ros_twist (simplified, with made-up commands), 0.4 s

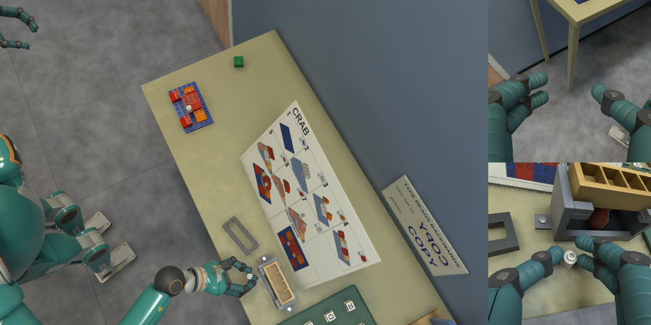R 408 -589 26, 64 -49 -59, -38 -87 31, 12, tips 0 -15 145, 12 14 147, -12 15 147. L 390 345 153, 45 -62 -64, -81 -58 -1, 45, tips 0 32 145, 12 -31 146, -12 -31 147. Base. Camera 368 -608 1130, 22 23 -95, 73 -68 0

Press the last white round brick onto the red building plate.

right_twist: {linear: {x: 0.000, y: 0.000, z: 0.004}, angular: {x: 0.00, y: 0.00, z: 0.00}}
right_gripper: {position: 0.000}
right_thumb: {thumb_x: 0.000, thumb_y: 0.034, thumb_z: -0.016}
right_index: {index_x: 0.000, index_y: -0.027, index_z: -0.012}
right_middle: {middle_x: 0.000, middle_y: -0.025, middle_z: -0.012}
left_twist: {linear: {x: 0.000, y: 0.000, z: 0.000}, angular: {x: 0.00, y: 0.00, z: 0.00}}
left_gripper: {position: 0.045}
left_thumb: {thumb_x: 0.000, thumb_y: 0.000, thumb_z: 0.000}
left_index: {index_x: 0.000, index_y: 0.000, index_z: 0.000}
left_middle: {middle_x: 0.000, middle_y: 0.000, middle_z: 0.000}
cmd_vel: {linear: {x: 0.000, y: 0.000}, angular: {z: 0.000}}
